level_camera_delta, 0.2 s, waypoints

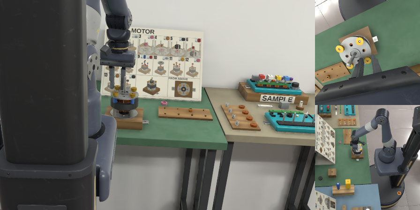R -112 370 1037, 0 100 0, -100 0 7, 24. Base. Camera 491, 3 38 92, 100 -7 0

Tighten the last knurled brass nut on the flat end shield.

R501499500500499500502 B499500500
